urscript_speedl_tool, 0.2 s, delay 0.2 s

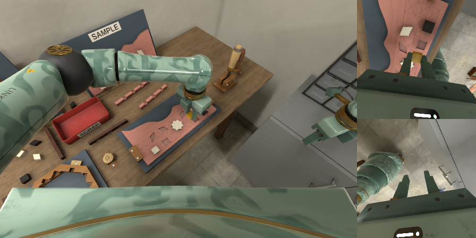R 431 474 197, 0 100 -1, 95 1 30, 38. L 47 509 315, -1 100 0, 71 0 -70, 23. Base. Head 0 60. Camera 587, 0 87 50, 100 0 0

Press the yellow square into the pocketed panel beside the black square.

speedl(in_tool([0.000, 0.000, 0.000, 0.00, 0.00, 0.00]), a=5) # right
rq_move(165) # right
speedl(in_tool([0.005, 0.005, 0.031, -0.01, 0.00, 0.04]), a=5) # left
rq_move(255) # left
set_base([0.000, 0.000, 0.00])
set_head([0.00, 0.00])
